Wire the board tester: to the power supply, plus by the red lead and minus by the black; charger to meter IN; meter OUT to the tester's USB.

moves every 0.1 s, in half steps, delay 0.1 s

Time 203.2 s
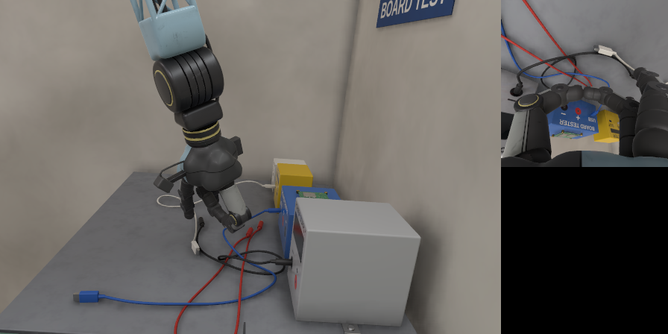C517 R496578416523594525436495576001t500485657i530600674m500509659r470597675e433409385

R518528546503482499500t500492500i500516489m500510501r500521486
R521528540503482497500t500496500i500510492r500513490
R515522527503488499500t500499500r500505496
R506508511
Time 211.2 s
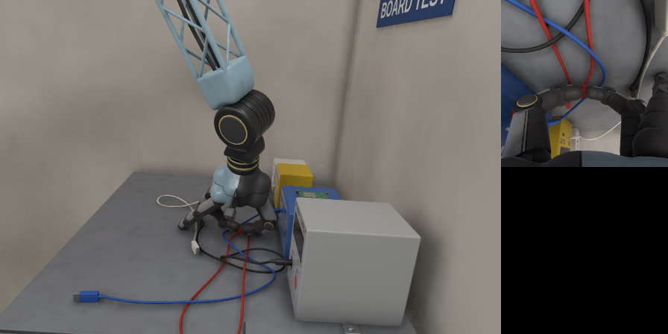C517 R502592438501593536403493522004t500484658i530618663m500511660r470606671e438431398

R502496501t500508496m500488493r500499501
R500488500m500487493
R500480500t500509495m500486492
R500482500i500495503
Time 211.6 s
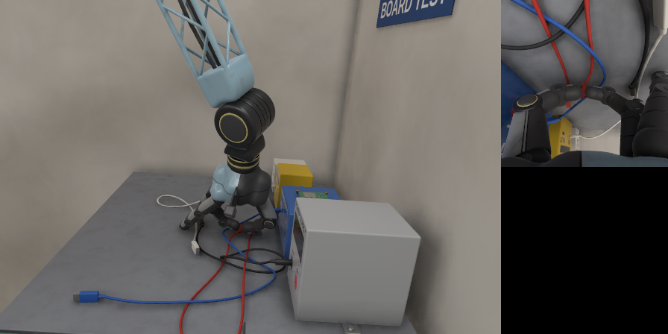C517 R502590438502593536403493522003t500484658i530612667m500511660r470604672e437429398

Rt500510494i500497502m500485491
R503498499i500496502m500484490r500499500
Rt500511494i500496503m500483490
Ri500496502m500483489r500498501
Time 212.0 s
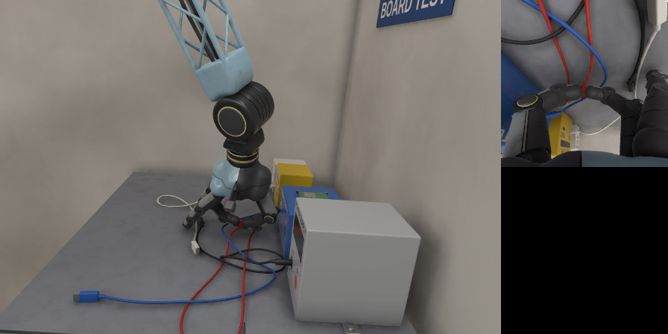C517 R502588438502593536403494522003t500484658i530607670m500511660r470603673e437428398

Rt500512493i500496502m500482489r500496502
R498500493500504500500i500498501m500481488r500495502
R497500481500510500500t500513492i500496502m500480487
R495500470499516502500i500495502r500496502
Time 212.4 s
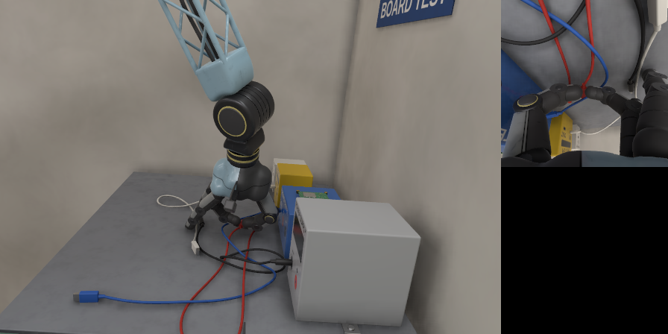C517 R502589437503593536403494524003t500485659i530603673m500511661r470598675e437427396

R494498465499522502500e503484477
R494494461497524501500i500496502e501478475
R491490458497526501500i500496502e498472478
R489482457497528501500e493464480
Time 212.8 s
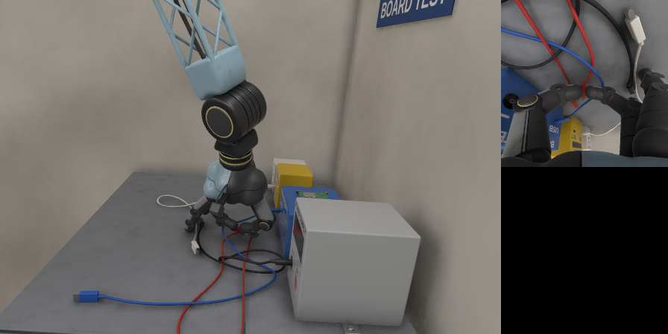C517 R501588430507594534408493537003t500485659i530598675m500511661r470596676e437424393

R485476455497530501500e488458480
R484468453498530499500e485454479
R484466453496530499500e482452480
R487468452494532500500
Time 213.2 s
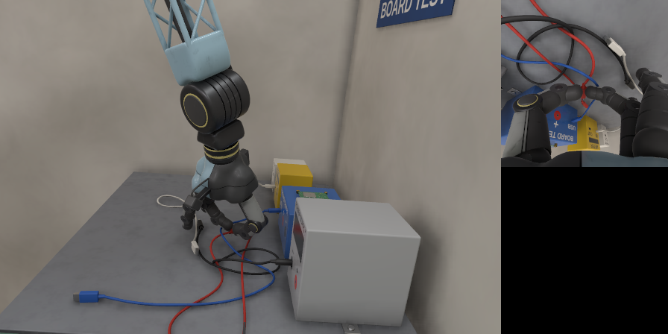C517 R498583420515594531418494557003t500485659i530595676m500511661r470595676e435415388

R491472447494534500500
R492478443494534500500
R497482438494534498500
R502488436494534498500
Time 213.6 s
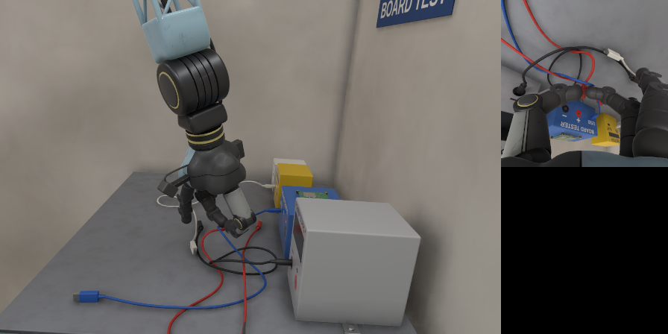C517 R496576407523595521437498578003t500485659i530595676m500511661r470595676e431405383

R504492431494536498500
R510496433493536497500
R514498437493534497500e503496482
R520502444493532497500e505502487
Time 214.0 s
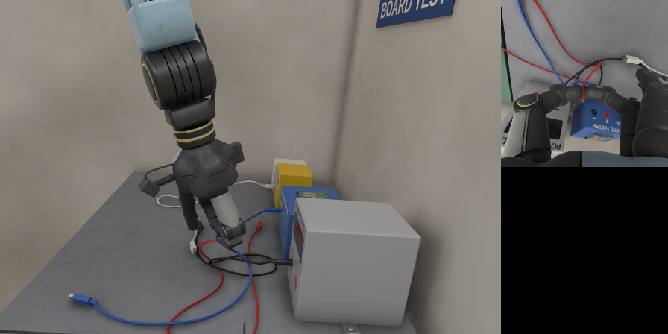C517 R497575393529595510461502592003t500485659i530595676m500511661r470595676e431403378

R525506448495532496500
R530510458495530496500e507516505
R532514469493526495500e514522493
R536518469493528495500e519528490
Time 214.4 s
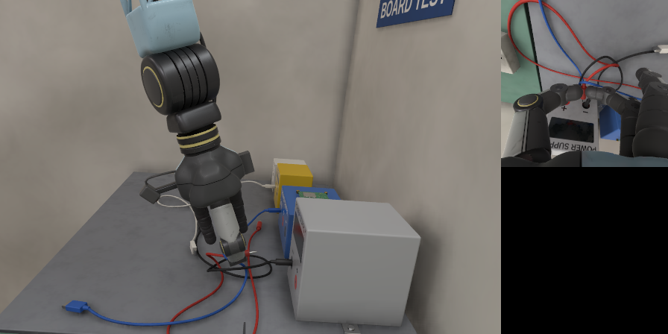C517 R502576384533595501479506598003t500485659i530595676m500511661r470595676e432405378

R543524472493530495500e522536494
R541524484495524496500e520536499
R532518495498516495500e512528509
R523508501498510495500e506518513
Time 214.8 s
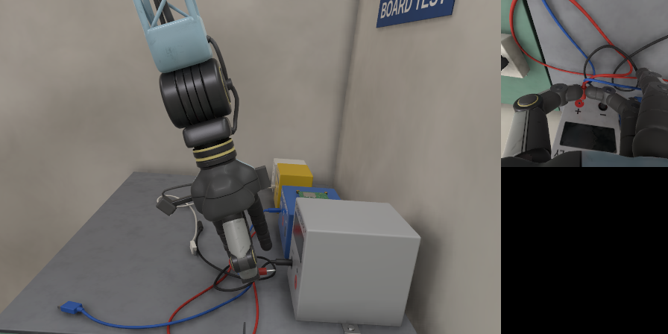C517 R510581379535593491497510599003t500485659i530595676m500511661r470595676e436412377

Re502510512
hold
R502498501501500498500
hold
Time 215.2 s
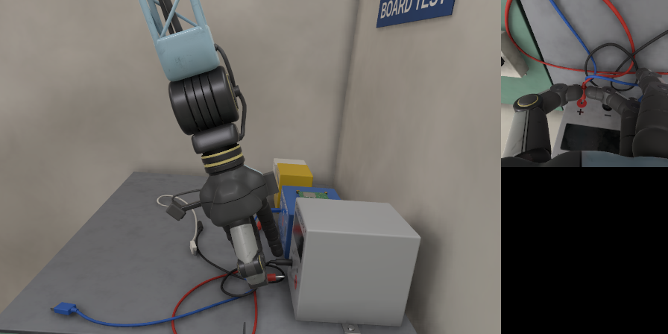C517 R512581379536593490501511599003t500485659i530595676m500511661r470595676e437413378

R500500500
hold
hold
hold
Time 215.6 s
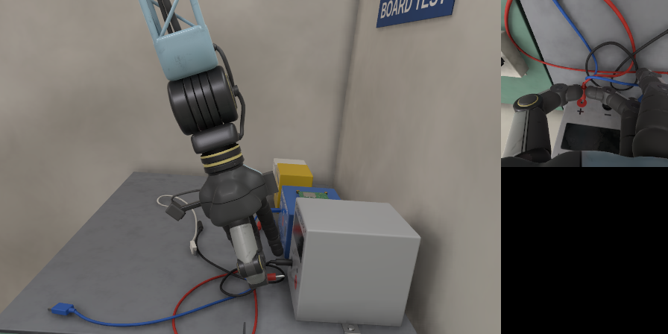C517 R512581379536593490501511599003t500485659i530595676m500511661r470595676e436413379

R509504506500504500500
R514506508499508502500
R516508509500508504500
R514506508501508503500
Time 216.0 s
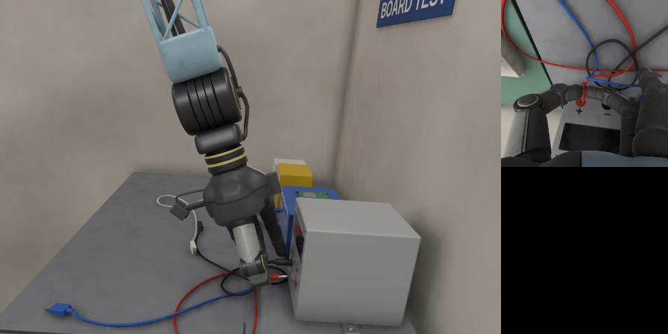C517 R514582380535593488504511599003t500485659i530595676m500511661r470595676e439415372

R510504502
R508504497500500500500
R508504490500498500500
R507504488
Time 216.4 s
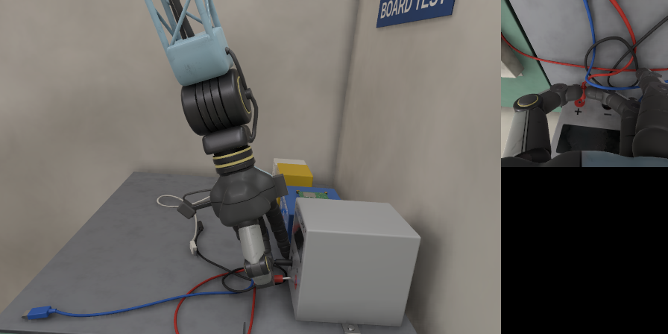C517 R515583380533594489505510599003t500485659i530595676m500511661r470595676e440416369

R506504491
hold
hold
hold
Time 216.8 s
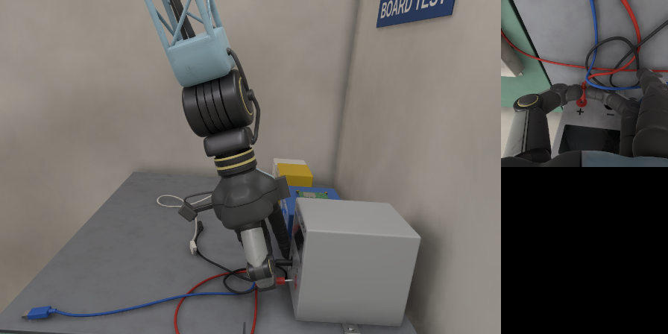C517 R515583379534594489505510599003t500485659i530596676m500511661r470596676e440416368

R502502494500500500500
R503502493503498499500
R506504491504498500500
R505502493
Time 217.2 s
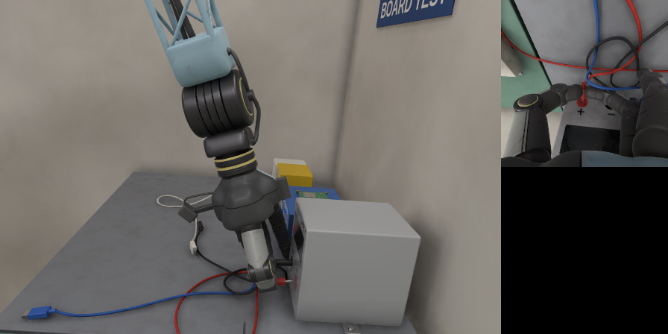C517 R516583379534594492503508600003t500485659i530596676m500511661r470598675e440416366

R503500493503500499500
hold
R501500496500502500500
hold
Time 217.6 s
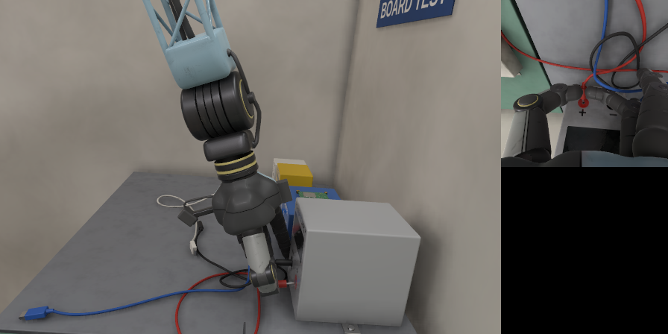C517 R516583378534594493502506600003t500485659i530596676m500511661r470599674e440416365

hold
R503498499
R503498499501500498500
R505498498
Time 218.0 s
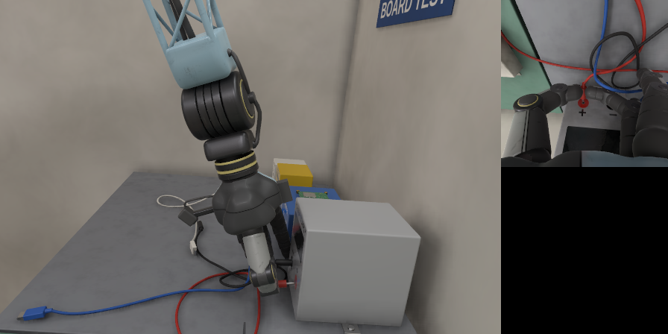C517 R516583378534594494502506600003t500485659i530596676m500511661r470599674e440416365

R507498499502500501500
R508498497502500501500
hold
R505498498501500498500
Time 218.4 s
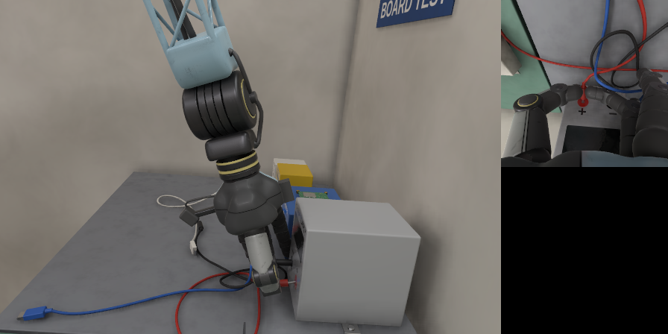C517 R517583378534594495500505600003t500485659i530596676m500511661r470599674e441417363

hold
R505498498500502500500
hold
hold
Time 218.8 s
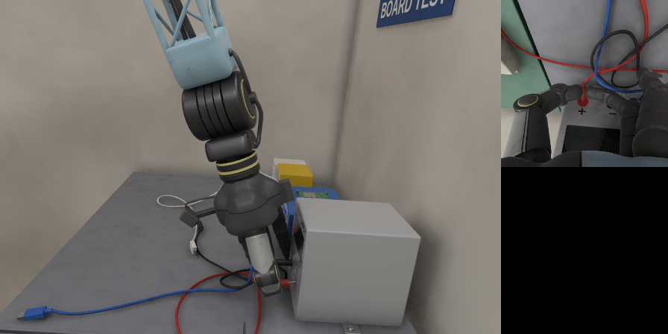C517 R517583378534594495499506600003t500485659i530596676m500511661r470599674e441416363

hold
R503496497498502499500
hold
R503494499496502499500
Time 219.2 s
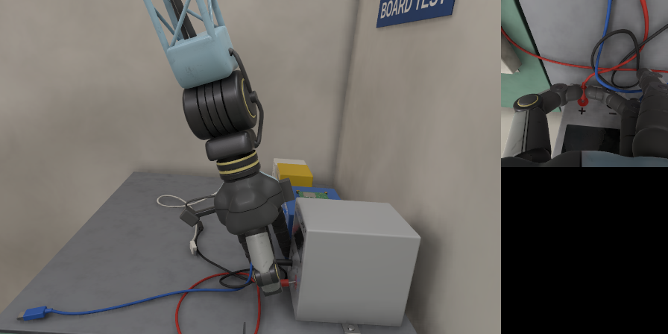C517 R517583378534594494499507600003t500485659i530596676m500511661r470599674e440416363

R501494498494502498500
R503494499494502500500
R503494499496500500500
hold
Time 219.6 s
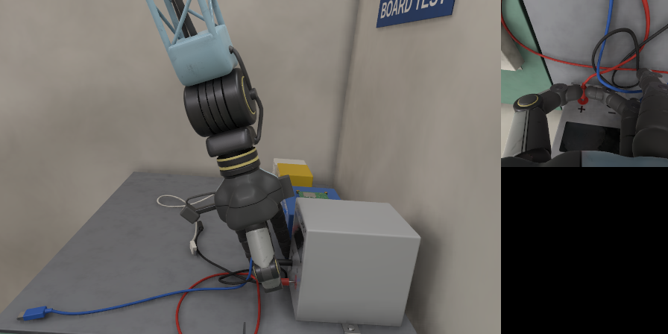C517 R517582378534594491499510599003t500485659i530596676m500511661r470599675e440416365

hold
hold
R503498497
R505498498
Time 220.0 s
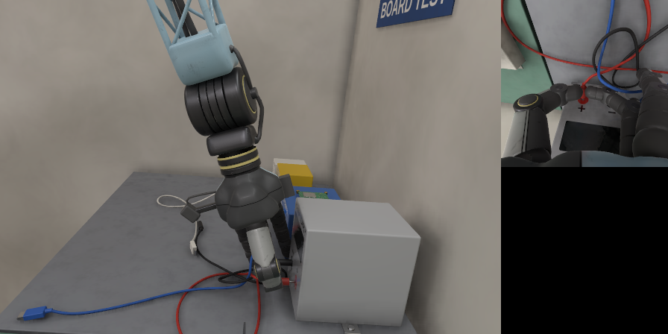C517 R517582378534594491498511599003t500485659i530596676m500511661r470599675e440416365

R507498498
hold
hold
R507500499
R510500497
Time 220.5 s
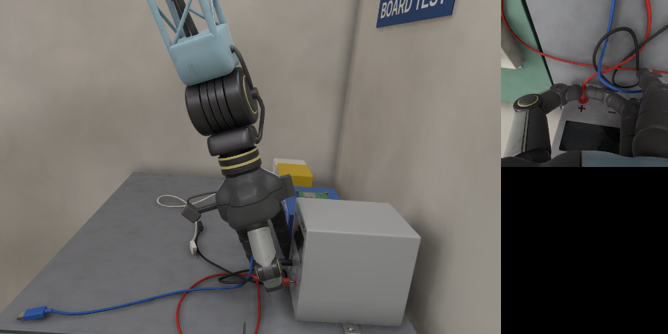C517 R517582378534594491498511599003t500485659i530596676m500511661r470599675e440416365

hold
R509498499498500499500
hold
R507500499
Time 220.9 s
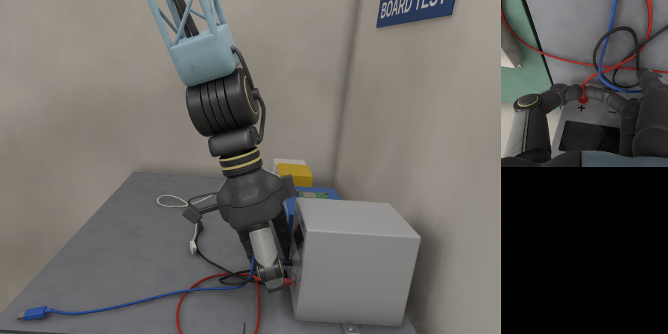C517 R518582378534593491496511599003t500485659i530596676m500511661r470599674e440416365

R505500498501504498500
hold
R505498498500504500500
hold
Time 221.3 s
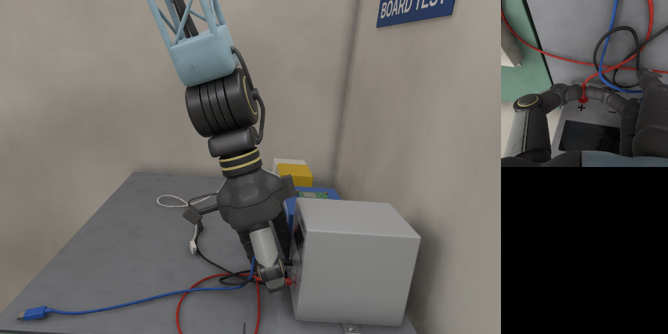C517 R518582378535593491497511599003t500485659i530596676m500511661r470599674e440416365

R505500498
hold
R507500498
R509500499498502499500
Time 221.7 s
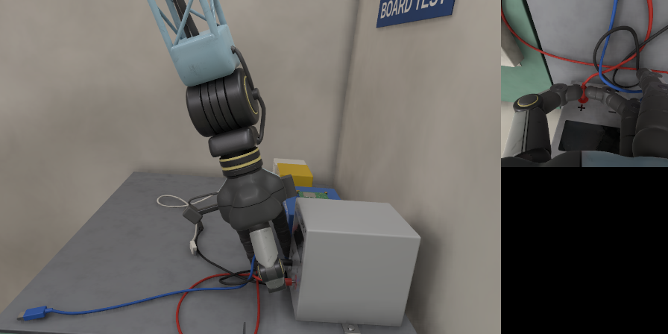C517 R518582378534593491497511599003t500485659i530595676m500511661r470599674e440416365

R511498500
R511498500498502499500
R510500497
hold
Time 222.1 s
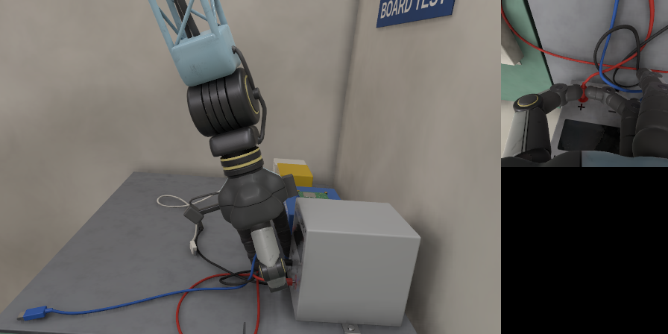C517 R518582378535593490496512599003t500485659i530596676m500511661r470599674e440417365

hold
hold
R505500498
R503500499
hold
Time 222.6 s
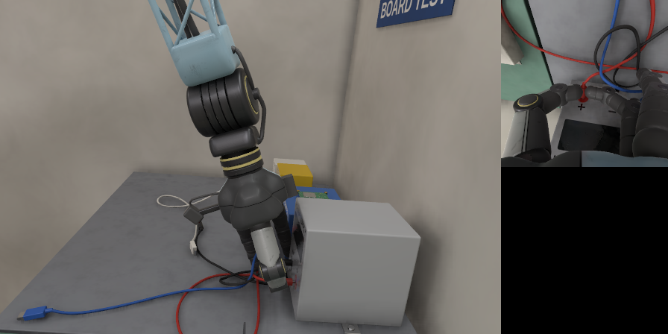C517 R518582378535593490496512599003t500485659i530596676m500511661r470599674e440416366

hold
R500500500500500500500
hold
hold
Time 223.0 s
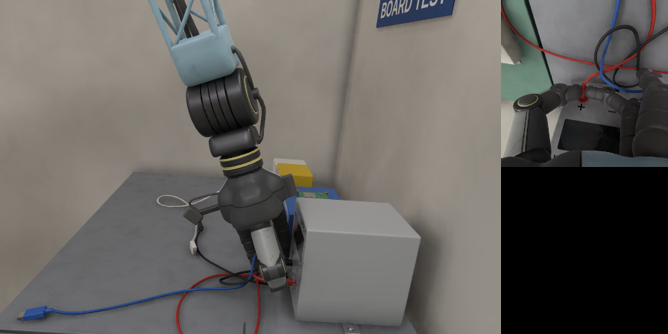C517 R518582378535593491495512599003t500485659i530596676m500511661r470599674e440416366

hold
R500500500500500500500
hold
hold
hold
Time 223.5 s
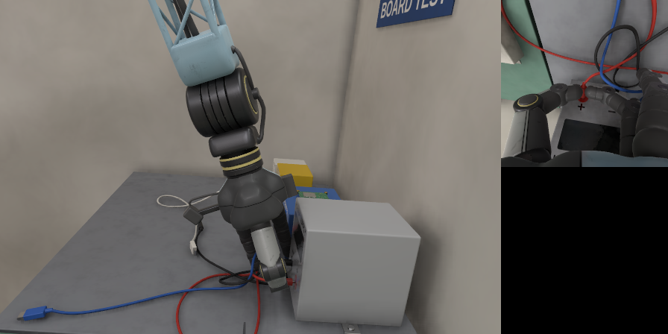C517 R518582378535593491495512599003t500485659i530595676m500511661r470599674e440416366

Ri500499500
Rt500508494i500508496m500487491r500505498
Rt500501497i500517491m500498496r500511494
Rt500496499i500526483m500506499r500517489
Rt500496499i500523483m500507500r500516489
Rt500496500i500514489m500507501r500515489
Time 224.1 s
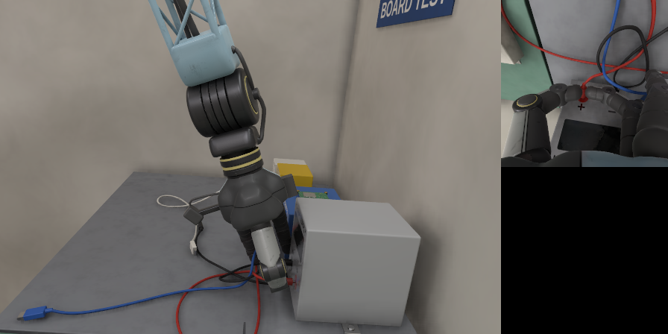C517 R518582378535593491495512599007t500483658i530615664m500513659r470612667e440416366

Ri500506495m500503500r500510492
Rm500501500
hold
hold
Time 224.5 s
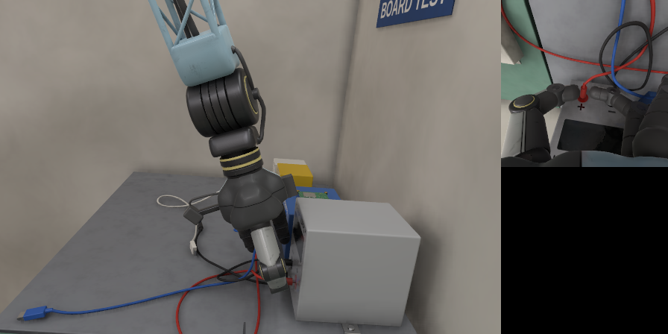C517 R518582378535593491495512599014t500480657i530625657m500518660r470624657e440416366

hold
R500500500501502498500
R498500499503502497500
R497498501505502498500
R498498499504502495500e493494529
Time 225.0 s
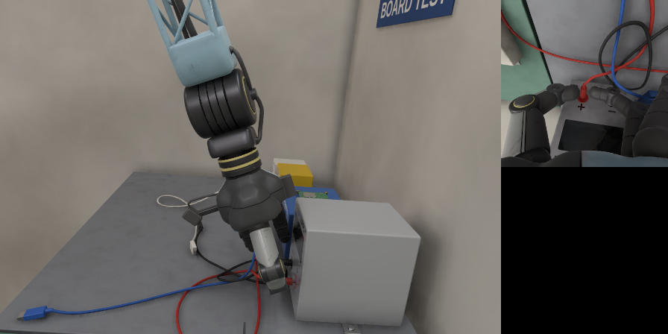C517 R518582378536593492496510599014t500480657i530625657m500518660r470625657e439415369

R501498496503502493500e492496538
R499500502504500495500e491498533
R494500500505500498500e492498525
R489506496e502498484
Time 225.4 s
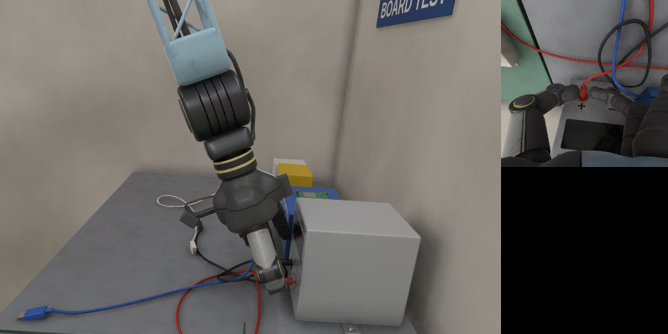C517 R518582378540592494497507600014t500480657i530625657m500518660r470625657e438415375

R491506496503500497500e514500426
R497500497507500494500
R499496497507500494500
R497498501507500494500
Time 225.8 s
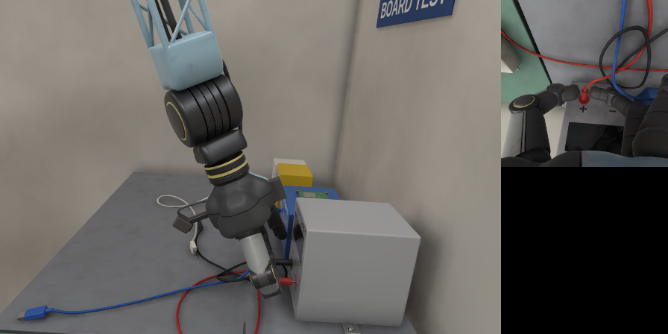C517 R517582377543590498498504600014t500480657i530625657m500518660r470625657e440415359

R497504503507500492500e510516420
R496508499510500487500e512528399
R496508499511500483500
R500510500514500482500
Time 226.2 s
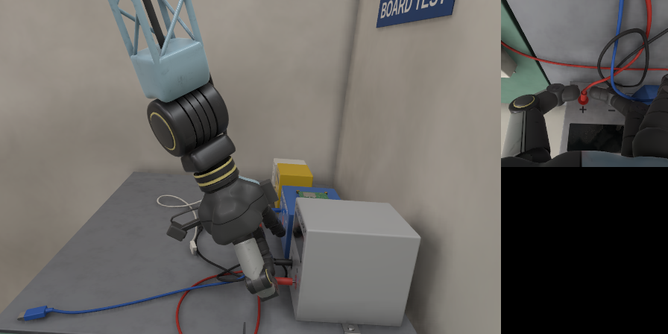C517 R516583378551586503498498600014t500480657i530625657m500518660r470625657e442420340

R500510500510500485500e505556390
R500506500506500490500m500499500e501536434
R500502500
hold
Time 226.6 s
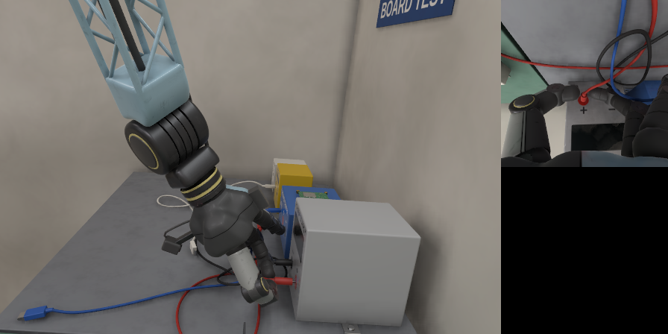C517 R516584378557582507498493600014t500480657i530625657m500517660r470625657e442427327

hold
Rm500500501
hold
R500502500
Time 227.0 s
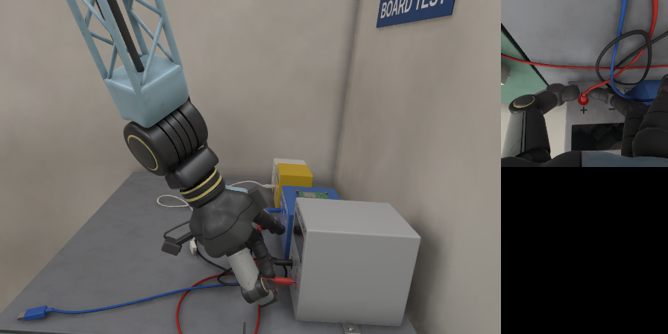C517 R517584378557582507498493600014t500480657i530625657m500517660r470625657e442428326

hold
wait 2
R502500501m500498499
R504498501t500502499i500497502m500495497r500499501
Rt500501500i500499500m500499499r500500499
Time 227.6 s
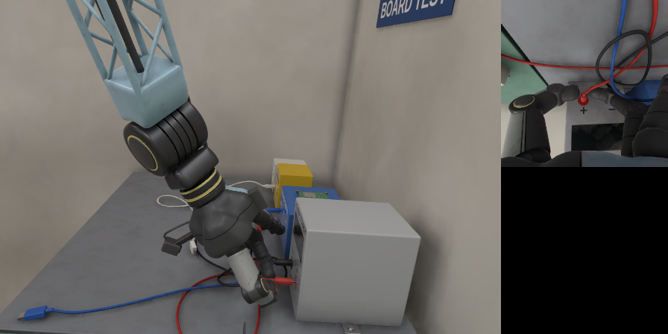C517 R517584378557582507498493600013t500480657i530625657m500517660r470625657e442428326

Ri500501500
hold
Rm500501502r500503497
Rr500503497
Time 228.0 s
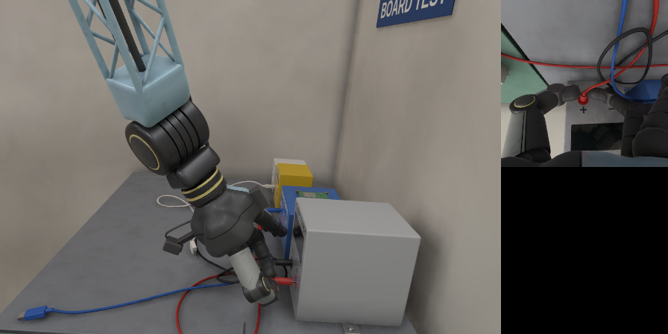C517 R517584378557582507498493600011t500481657i530625657m500515659r470620661e442427326

Rm500501501r500503497
Rt500503500m500497500r500505496
Rt500505500m500494499
hold
Rt500504501m500495500
Rt500499500m500495500
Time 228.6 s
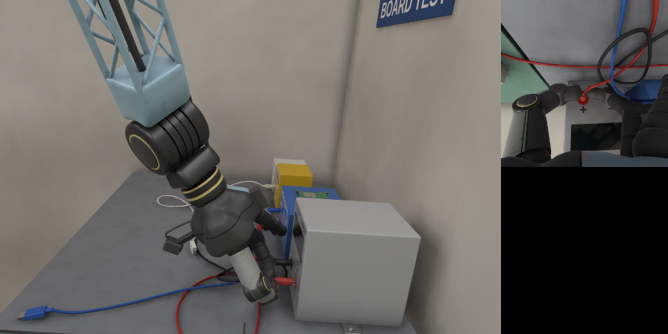C517 R517584378557582507498493600004t500485658i530625657m500512660r470623659e442427326

Rt500499500m500499500
Rt500503498i500498502m500495497r500501499
Rt500506497i500494505m500492495r500497502
Rt500507497i500493506m500490494r500493506
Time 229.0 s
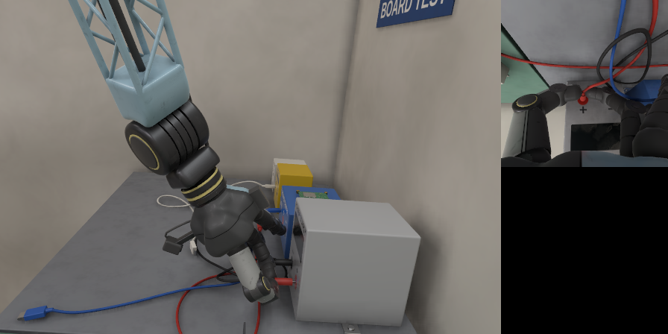C517 R517584378557582507498493600003t500484658i530624658m500510660r470623659e442427326

Ri500492506r500491507
Rt500506497i500492506r500493505
Ri500492506r500494504
Ri500492505r500494504
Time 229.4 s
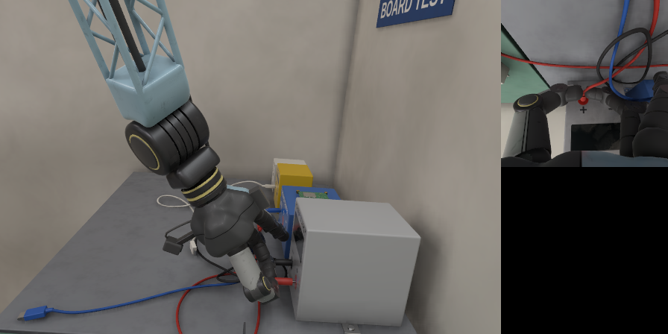C517 R517584378557582507498493600001t500485658i530614665m500510660r470612668e442427326

Ri500492505r500493504
Ri500492505r500494504
Ri500492505r500495503
Ri500492505r500496502
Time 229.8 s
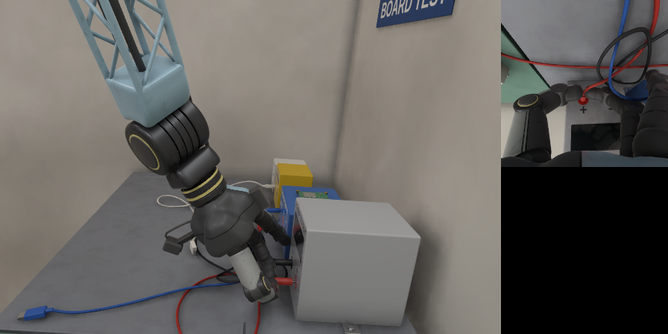C517 R517584378557582507498493600001t500486658i530605671m500510660r470605672e442427326

Ri500493504r500498501
Rr500498501
Rr500497501
Rr500498501
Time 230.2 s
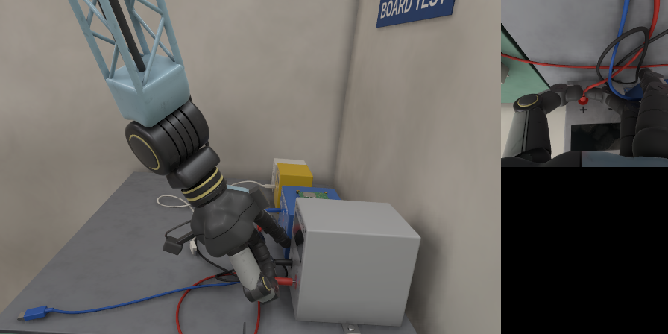C517 R517584378557582507498493600001t500486658i530597676m500510660r470599675e442427326

Rt500507496i500499500m500488493r500498501
R502500501t500509495m500485491r500498501
R506500500i500499500
R509500499i500498501
R511498500r500498500
R513498501i500498501
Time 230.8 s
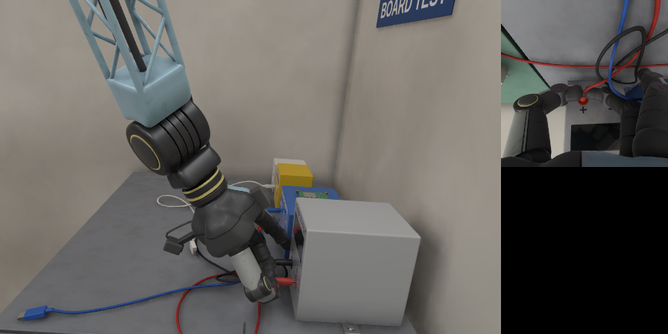C517 R517584378557582507498493600000t500486657i530596676m500510659r470598675e442428326

R515500500r500497501
R517500500500500500500
R518498498
R516498498r500496502
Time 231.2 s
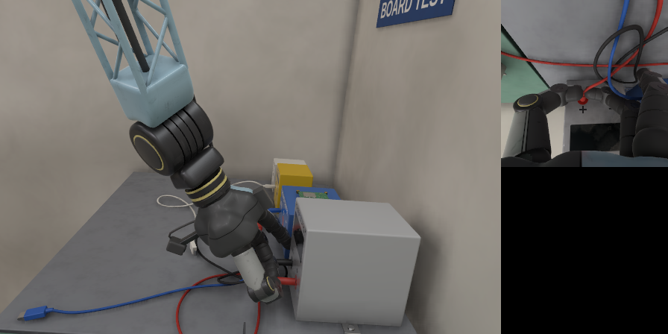C517 R518584379557582508497493600000t500486657i530596676m500510659r470599674e442428327

R516498498
hold
hold
R513498499
R509498499
